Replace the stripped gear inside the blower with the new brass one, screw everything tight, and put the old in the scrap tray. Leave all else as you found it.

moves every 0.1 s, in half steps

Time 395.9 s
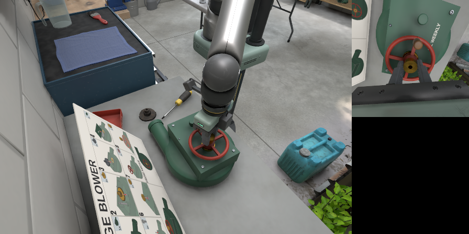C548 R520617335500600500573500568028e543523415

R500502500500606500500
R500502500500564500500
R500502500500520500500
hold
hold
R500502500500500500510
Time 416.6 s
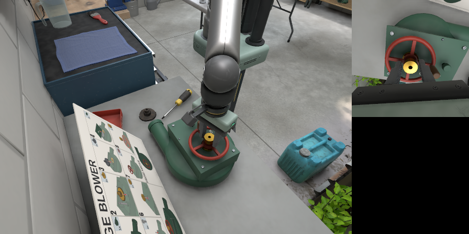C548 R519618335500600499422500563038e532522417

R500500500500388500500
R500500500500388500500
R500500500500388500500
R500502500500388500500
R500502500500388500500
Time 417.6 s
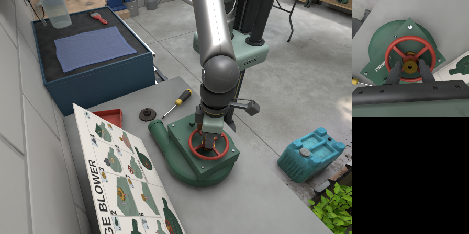C548 R519618335500600500494500400038e515526419

R500500500500388500500
R500500500500388500500
R500500500500388500500
R500500500500414500462
R500502500499460498500
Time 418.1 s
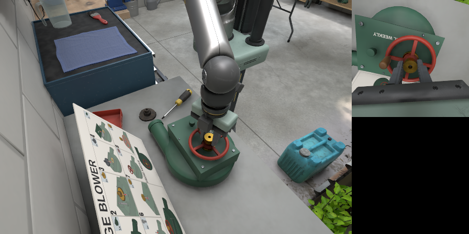C548 R519618335500600501576500435029e509530420

R500500500
R500500500500500500500
R500500500500526500500
R500500500500572500500
R500500500500604500500
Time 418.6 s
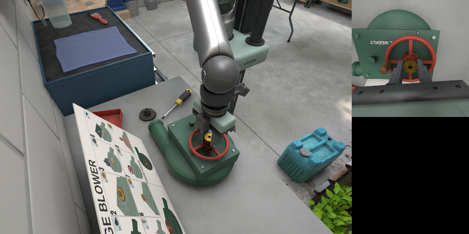C548 R519618335501600500549500413029e510529420

R500500500500612500500
R500500500500612500500e520488498
R500500500500612500500
R500500500500612500500
R502500499500612500500
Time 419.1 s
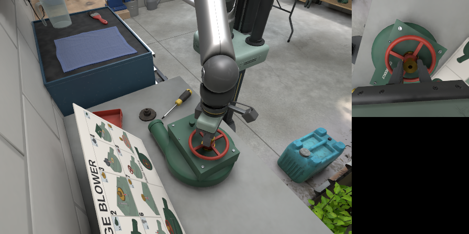C548 R519618336501600500445500416029e517525419

R502500499500614500500
R500500500500612500500
R499500498500612500500
R499500498500612500500
R499500498500612500500
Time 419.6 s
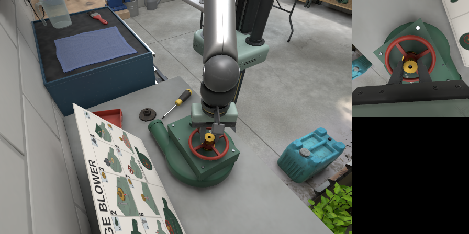C548 R519618336500600499401500510029e525522418

R499500498500614500500
R499500498500614500500
R499500498500612500500
R499500498500612500500
R499500498500612500500
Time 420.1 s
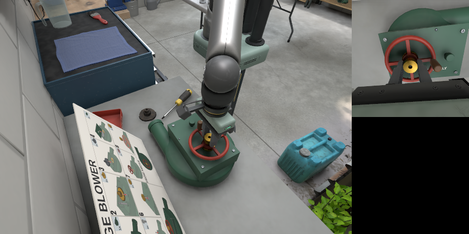C548 R520619336500600500463500593029e534522416

R497500499500612500500
R497500499500612500500
R497500499500612500500
R497500499500614500500
R500500500500588500500
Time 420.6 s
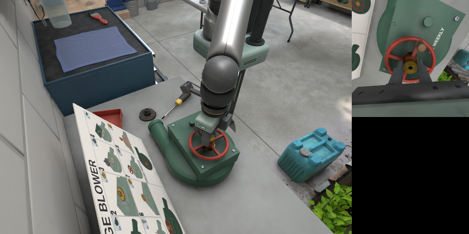C548 R519619336500600500562500578028e542523415

R501500497500542500500
hold
hold
R500500500500502500515
hold
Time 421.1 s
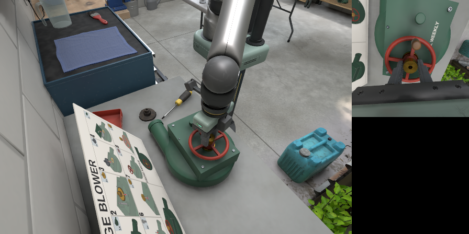C548 R519618335500600500570500571043e543523415

hold
R500502500
hold
hold
hold
R500480500
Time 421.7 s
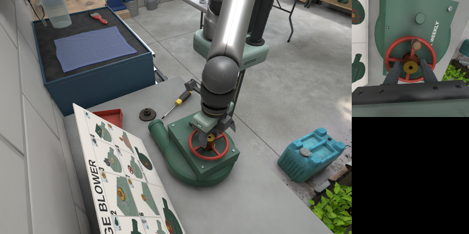C548 R519619335500600500571500571043e543523414

R498458501500498500500
R490434511500488500500
R478424525500474500500
R456454547500450500500
R438496565500428500497
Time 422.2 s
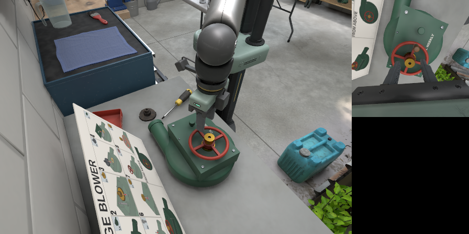C548 R514604341500600500553500585043e540514422

R431526571500420500500
R434536572500422500500
R433542570500422500500
R433542570500420500497
R433542570501420502500
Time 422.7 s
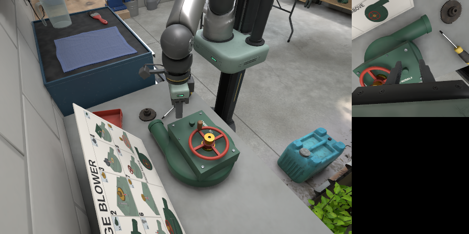C548 R495614361500600499479501598037e526507432

R434542572501422502500
R434542569502422499500
R433542570500422500500
R433542570500422500500
R434542569500422500496
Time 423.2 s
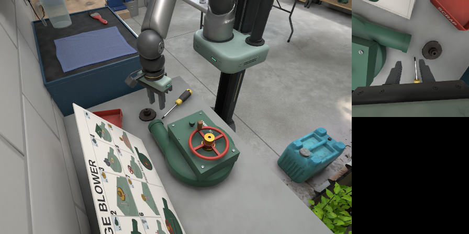C548 R476625381500600500418500557037e509506440

R438548565500426500500
R446552558500434500500
R465550539500458500500
R484542516501484502500
R498524504501496502500
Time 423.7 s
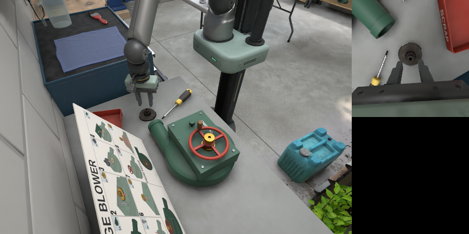C548 R464639394500600500401500512033e495512445

hold
R500500500500500500500
hold
R500502500
R500512500
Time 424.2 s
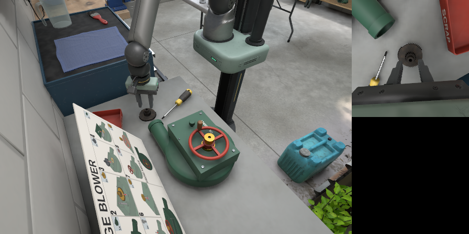C548 R464640394500600500401500511033e495513445

R499524498
R499530498
R500528500
R500520500
R500510500
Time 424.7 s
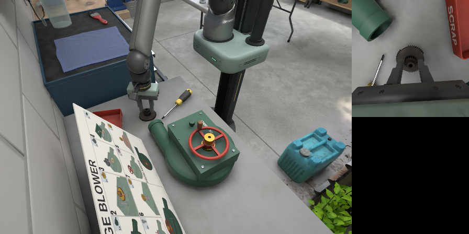C548 R464647393500600500401500511033e493517442

R498504501
hold
hold
R502500499500500500466
hold
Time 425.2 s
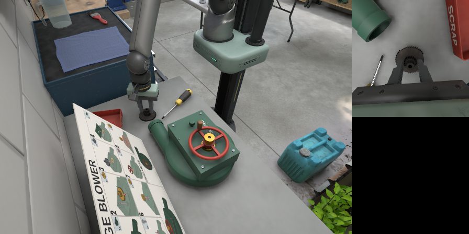C548 R464647393500600500401500511017e493517442

R500500500
hold
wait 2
R500482500
R497462499
R482438492
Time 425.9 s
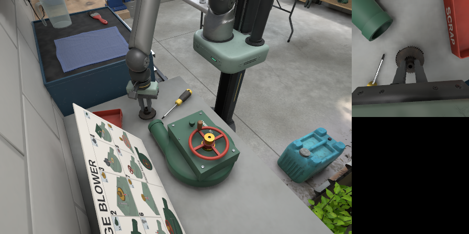C548 R464643393500600500401500511017e494515443

R463426485500502500500
R440444473500506500500
R422472463500508500500
R410494458500508500500
R410502458498508501500
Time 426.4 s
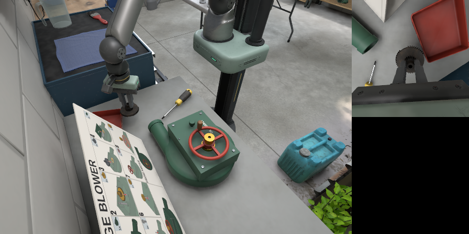C548 R446632385500600500401500516017e489519444

R411508460498508501500
R415508462498506501500
R436506471498504501500
R458502481499504503500
R480498491
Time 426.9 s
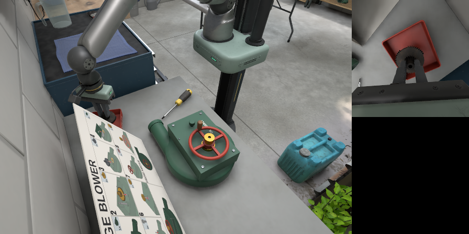C548 R427634377500600500402500522017e481536438

hold
hold
R498516501
R496534500
R497544499
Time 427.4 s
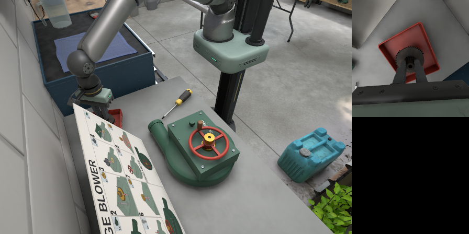C548 R426638376499600500402500522017e480539437

R500544500
R501534502
R501520502
R500506500
hold
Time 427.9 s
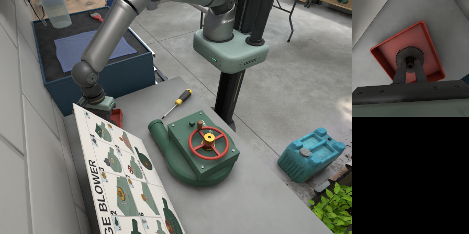C548 R426646376499600500402499522017e478544436

hold
hold
R501502502500500500523
hold
hold
R500500500
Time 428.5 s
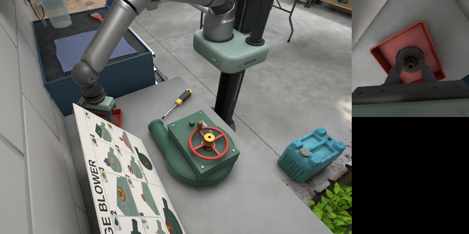C548 R426646376500600500402500522040e478544436

R500488500
R500470500
R500446500
R501418502
R511402510500500500505
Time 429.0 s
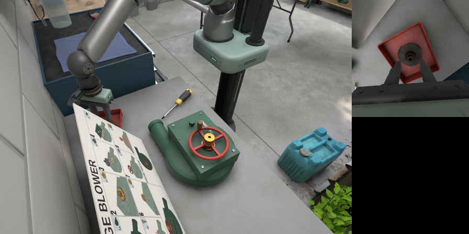C548 R426635376499600500402499522040e480537438

R522400522
R537410534501500497512
R549424547
R560436557500500500511
R566444563
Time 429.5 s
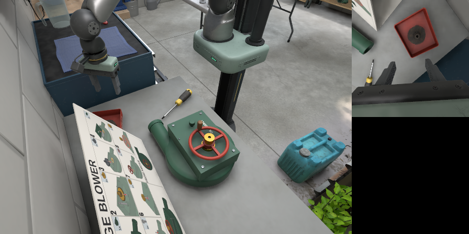C548 R437611387499600499402500522065e490513450

R567452565502500499510
R567454565
R559460556502500499505
R542472540
R523486523
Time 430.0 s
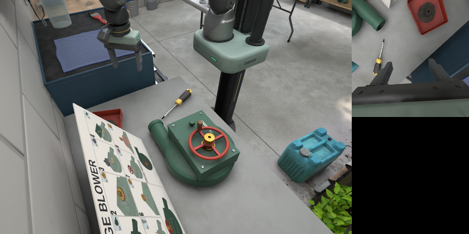C548 R453600403499600500403499522080e505496463

R509494511
hold
hold
hold
hold
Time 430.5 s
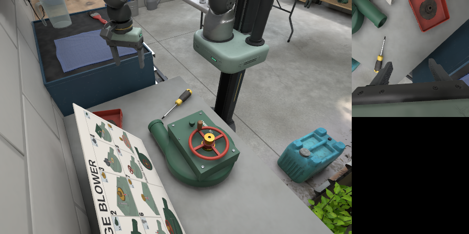C548 R454599404500600500402500522080e506495464

hold
hold
hold
hold
hold
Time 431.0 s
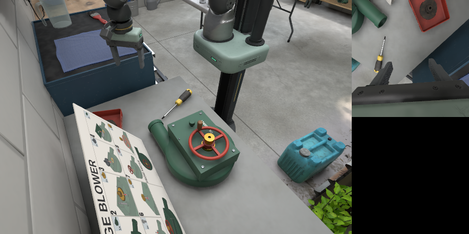C548 R454599404500600500402500522080e506495464

done
